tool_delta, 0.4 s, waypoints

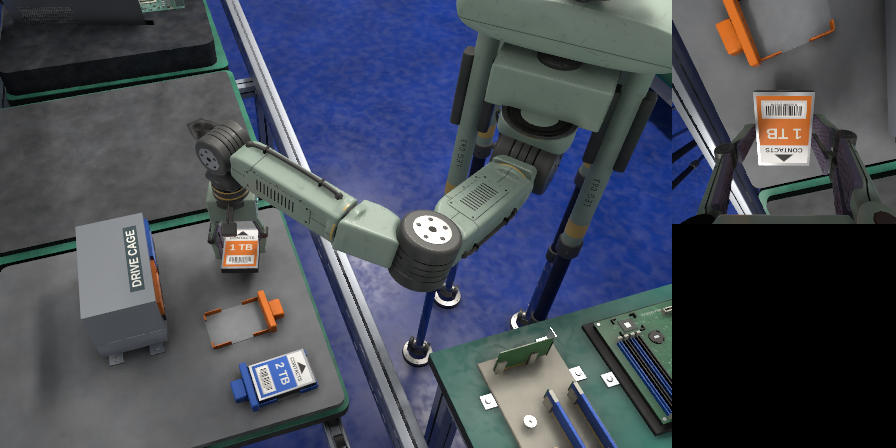R -175 922 773, 1 100 0, -100 1 -2, 69. Base. Camera 1783, 1 74 67, 100 -1 0

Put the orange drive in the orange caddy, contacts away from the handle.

R562500498500500402488 B500500500
